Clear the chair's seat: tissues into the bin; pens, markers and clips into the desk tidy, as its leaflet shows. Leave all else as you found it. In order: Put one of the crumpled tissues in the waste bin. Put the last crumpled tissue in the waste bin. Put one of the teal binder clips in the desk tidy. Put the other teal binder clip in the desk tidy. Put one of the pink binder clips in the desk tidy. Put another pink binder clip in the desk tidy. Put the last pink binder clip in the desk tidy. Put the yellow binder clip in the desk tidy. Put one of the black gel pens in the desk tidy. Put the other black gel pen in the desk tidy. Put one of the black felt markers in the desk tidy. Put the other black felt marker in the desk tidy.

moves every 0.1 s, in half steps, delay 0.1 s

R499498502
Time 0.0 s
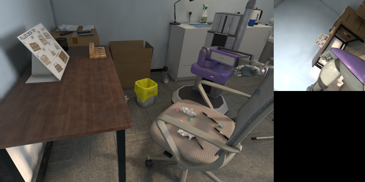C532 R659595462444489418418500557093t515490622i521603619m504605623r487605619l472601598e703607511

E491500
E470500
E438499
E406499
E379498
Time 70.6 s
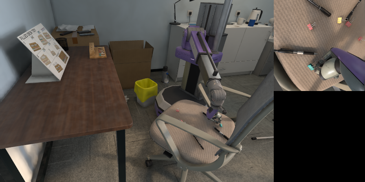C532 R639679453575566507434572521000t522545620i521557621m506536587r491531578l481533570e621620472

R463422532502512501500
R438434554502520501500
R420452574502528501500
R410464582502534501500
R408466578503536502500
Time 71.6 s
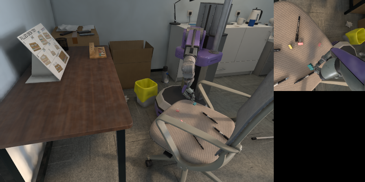C532 R595653477566568468454571554000t522545620i521557621m506536587r491531578l481533570e588596504

R384458504498538503500
R386458510498538503500
R387456515498536503500
R389456523498536503500
R391458529496536502500
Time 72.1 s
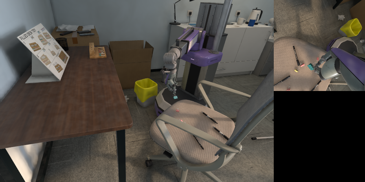C532 R563641479549569446473571565000t522545620i521557621m506536587r491531578l481533570e564586510

R390456533496538502500
R393456537498536503500
R394456542498536503500
R396456548496536502500
R400454553496536502500
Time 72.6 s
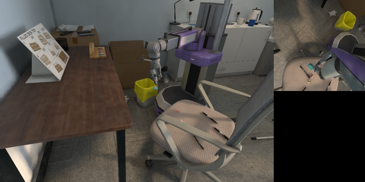C532 R533630488527568431495572569000t522545620i521557621m506536587r491531578l481533570e543577522

R405454556498534503500
R406456561498534503500
R408456567496534502500
R412454571496534502500
R416454573499534502500
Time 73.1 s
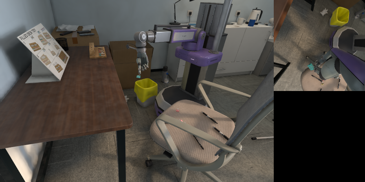C532 R506618505502566425516574565000t522545620i521557621m506536587r491531578l481533570e525567537

R419456575499534502500
R421454579496534502500
R427454585496534502500
R431454587496534502500
R432456588496534502500
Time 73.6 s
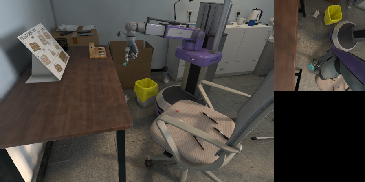C532 R483605527477564426535576555000t522545620i521557621m506536587r491531578l481533570e511557556

R432456592496534502500
R432460592497532501500
R431464590498532499500
R424474587499532497500
R416484585499530497500
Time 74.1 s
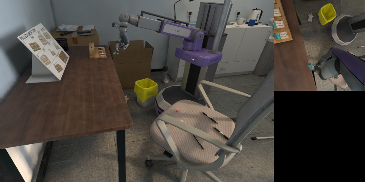C532 R463595552456562435550577539000t522545620i521557621m506536587r491531578l481533570e499548576

R411492580500528496500
R410498579500528496500
R411502578500526496500
R412508579500524493500
R422520575500522493500
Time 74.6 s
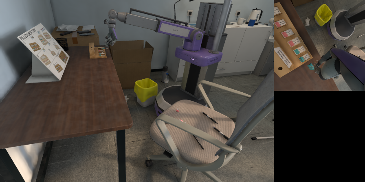C532 R438594574444565448563574525000t522545620i521557621m506536587r491531578l481533570e478545592

R433532567500520496500
R462544541501512498500
R489548515
R502530501
R503510499
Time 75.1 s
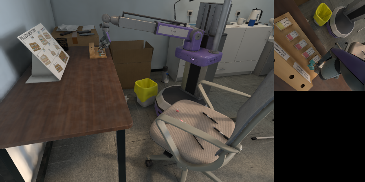C532 R426605586441567454568572517000t522545620i521557621m506536587r491531578l481533570e463553603

hold
hold
R502498501500502500500
hold
R508500502496498500500
R513502505490496501500
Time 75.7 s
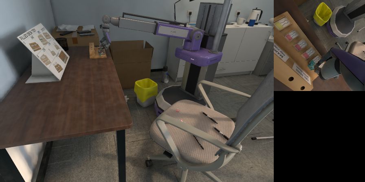C532 R426606586441567455568572517000t522545620i521557621m506536587r491531578l481533570e464555603

R514504508488494500500
R512506507487494499500
R506508506485498494500
R500508507485500489500
R498506503491500492500
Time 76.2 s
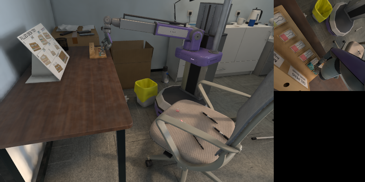C532 R429607587444562445569571510000t522545620i521557621m506536587r491531578l481533570e465558609

R499502502
R500500504502500501500
R498498503505500503500
R501500498511500509500
R506502494516498516500
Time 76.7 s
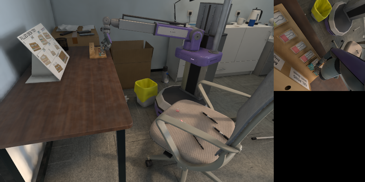C532 R428608588445562445570571510000t522545620i521557621m506536587r491531578l481533570e463559611

R510504492518498517500
R508504493517500515500
R505500499511500509500
R503498499
hold
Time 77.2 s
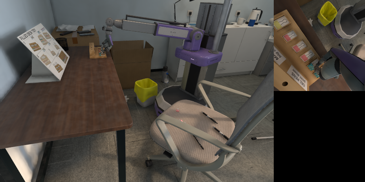C532 R429609587438562452561577521000t522545620i521557621m506536587r491531578l481533570e470559604

hold
hold
hold
hold
R504500500
hold
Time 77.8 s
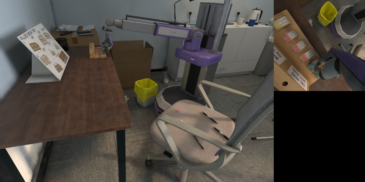C532 R429610587438562452561577521000t522545620i521557621m506536587r491531578l481533570e470559604

hold
hold
Rt501489502i499503500
Rt503489502
Rt504488502
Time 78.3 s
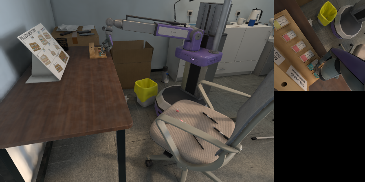C532 R430610587438562452561577521000t523541621i521558621m506536587r491531578l481533570e470559604

Rt499492501i500505501
Rt497498501i501501501
Rt496501500i501499500
Ri500499500
Ri500502501
Rt499501500i500501500
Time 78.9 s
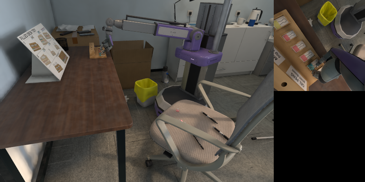C532 R430610587438562452561577521001t521533622i521561622m506536587r491531578l481533570e470559604

Ri500502500
Ri500502500
Ri500499500
R505494503
R520480514i500499500
R537468519500498500500i500501500
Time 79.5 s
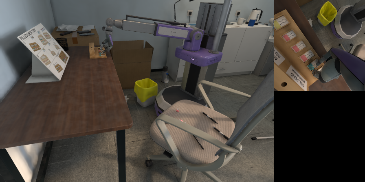C532 R430609587438562452561577521000t521534622i521562622m506536587r491531578l481533570e471559604

R558480488503484502500i500502500
R570502444505468503500i500501500
R571522419506460501500i500499500
R570530411506456501500i500498500
R573534411506456501500i500499500
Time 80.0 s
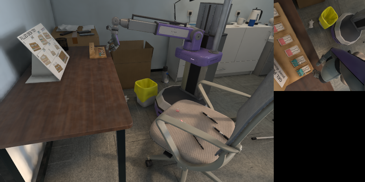C532 R445608578448563443554576535001t521534622i521563622m506536587r491531578l481533570e484558598

R576534413506456501500i500501500
R578534418506456501500i500502500
R581534420506454501500
R585534422506452501500i500499500
R588534424505452499500i500498500
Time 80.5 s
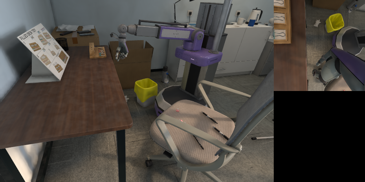C532 R467618554473567430533574558001t521534622i521563622m506536587r491531578l481533570e499566578

R587534426505450499500
R583534426504448500500i500501500
R579538424505448499500i500502500
R573538422505448499500
R571540421504446498500i500499500
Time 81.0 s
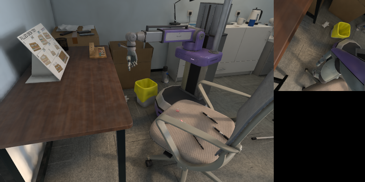C532 R491628533507571430501570571001t521534622i521563622m506536587r491531578l481533570e513574560

R569538425504446498500i500498500
R572538428504446498500
R575540430504446498500i500502500
R576540433505448496500
R576540433505448496500
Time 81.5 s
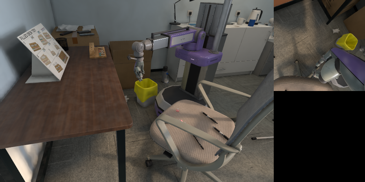C532 R512640512541573446467568566000t521534622i521562622m506536587r491531578l481533570e524583539

R572538436502448497500i500498500
R569538434502446497500
R564536426503446495500i500499500
R560536421503448495500i500502500
R556534417502450497500
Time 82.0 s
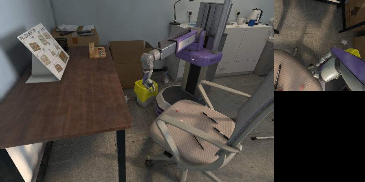C532 R533651494564573476440567544000t521534622i521562623m506536587r491531578l481533570e536593516

R556536412502450497500
R560538412503448495500i500499500
R564538414503448495500i500498500
R567538416501450494500
R571538419501450494500i500501500
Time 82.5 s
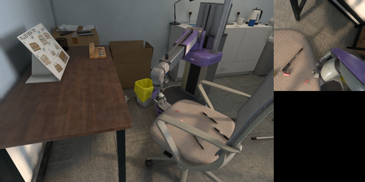C532 R549662472570570513429569514001t521534622i521563623m506536587r491531578l481533570e547603486

R574540425501452494500
R572542436503456495500
R556544468502472497500i500499500
R535542500498490499500
R517526510
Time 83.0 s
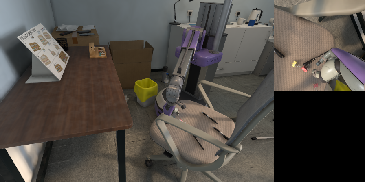C532 R567674455562566543432572487001t521534622i521563623m506536587r491531578l481533570e563614463

Ri500501500
hold
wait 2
Ri500499500
R499496502
R497496501
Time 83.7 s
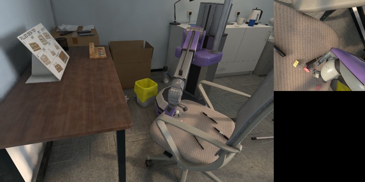C532 R569677456562566542432572486001t521534622i521563623m506536587r491531578l481533570e565617465

Ri500501500
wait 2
Ri500499500
R504502505
R511510509i500499500
R517514510i500501500
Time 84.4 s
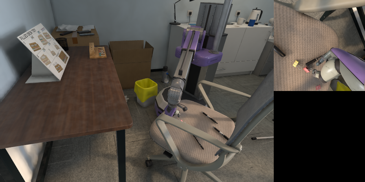C532 R569677456562566542432572486001t521534622i521563623m506536587r491531578l481533570e565617465

R519516511
R518516513
R515516514
R511512509i500499500
R507504504
